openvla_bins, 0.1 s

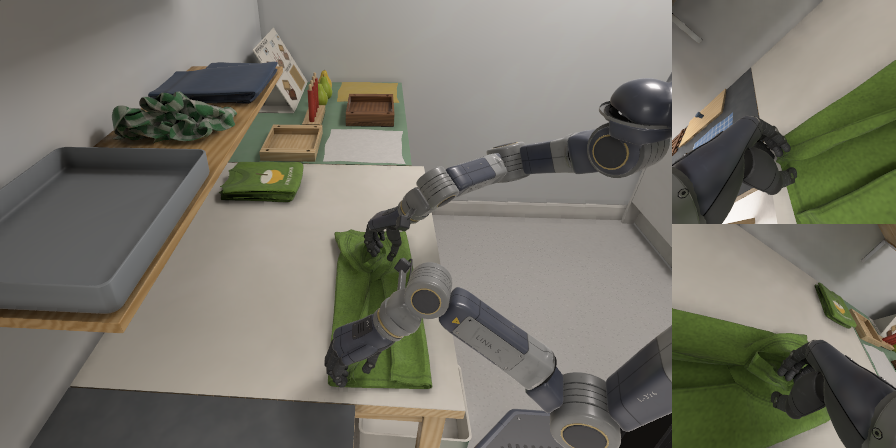R 112 71 1067, 4 82 57, -84 -28 46, 25, tips 15 27 124, 21 66 125, 4 67 125, -13 67 121, -28 69 109. L 35 261 807, 3 82 57, 100 0 -5, 24, tips 15 -27 124, 21 -67 126, 4 -66 125, -12 -67 122, -28 -69 109. Base. Camera 1505, -2 -82 -57

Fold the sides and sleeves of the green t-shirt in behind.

131 129 127 127 129 127 67 128 128 128 128 128 128 128 128 128 128 128 128 128 128 128 130 128 128 129 128 127 65 128 128 128 128 128 128 128 128 128 128 128 128 128 128 128 128 128 128
